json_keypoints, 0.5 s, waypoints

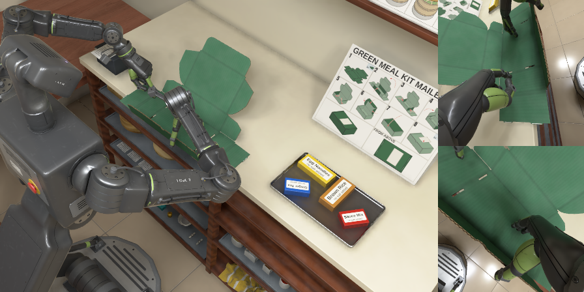R 434 -55 884, -30 -6 -95, 94 18 -30, 96, tips 15 -9 123, 21 106 124, 4 108 124, -12 107 121, -28 104 102. L 477 212 905, -5 8 -100, -42 90 9, 0, tips 33 -78 95, 29 -110 121, 5 -41 64, -10 -38 59, -22 -38 55. Base. Camera -288 -831 2084, 50 42 -76, 68 -73 5
{"right": {"points": [469.5, -47.2, 998.6, 379.6, -65.3, 901.8, 488.1, -44.1, 866.7], "thumb": [15.0, -9.3, 122.9], "index": [21.0, 106.1, 124.1], "middle": [3.6, 108.1, 123.9], "ring": [-12.5, 106.5, 121.4], "little": [-28.0, 104.1, 102.4]}, "left": {"points": [482.5, 202.3, 1024.3, 472.7, 221.2, 905.8, 481.1, 203.2, 903.9], "thumb": [32.9, -77.5, 94.9], "index": [28.8, -109.9, 121.4], "middle": [5.4, -40.6, 63.7], "ring": [-9.5, -38.0, 58.8], "little": [-22.0, -37.6, 54.9]}, "base": [0.0, 0.0, 0.000]}

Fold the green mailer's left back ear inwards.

{"right": {"points": [473.6, -47.3, 987.0, 379.9, -66.1, 894.1, 486.7, -44.9, 854.4], "thumb": [15.3, -10.4, 123.0], "index": [21.0, 106.2, 124.1], "middle": [4.7, 126.1, 120.5], "ring": [-12.6, 106.4, 122.1], "little": [-27.9, 103.7, 102.5]}, "left": {"points": [568.6, 249.3, 1014.2, 548.6, 270.0, 897.3, 561.6, 255.1, 894.1], "thumb": [32.9, -77.4, 94.9], "index": [28.9, -110.2, 121.3], "middle": [5.4, -40.5, 64.0], "ring": [-9.5, -38.0, 58.7], "little": [-21.9, -37.3, 55.1]}, "base": [0.0, -0.1, 0.000]}
